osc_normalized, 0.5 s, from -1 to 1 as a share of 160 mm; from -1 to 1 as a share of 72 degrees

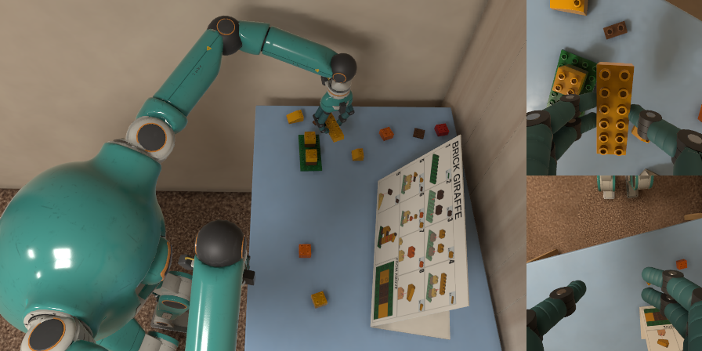R 365 -75 354, 0 0 -100, 0 100 0, 55, tips 0 -37 145, 12 35 146, -12 35 146. L 479 549 92, 0 1 -100, 84 54 0, 25, tips 0 20 145, 12 -22 146, -12 -22 146. Base. Camera 499 -334 1253, -13 50 -86, 97 22 -2

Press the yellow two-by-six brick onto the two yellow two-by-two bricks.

[0.000, 0.000, 0.000, 0.000, 0.000, 0.000, 0.11, 0.000, 0.000, 0.000, 0.000, 0.000, 0.000, 0.000, 0.000, 0.000, -0.269, -0.327, 0.011, -0.006, 0.001, -0.236, 0.84, 0.000, 0.000, 0.000, 0.000, 0.000, 0.000, 0.000, 0.000, 0.000, 0.000, 0.000, 0.000]
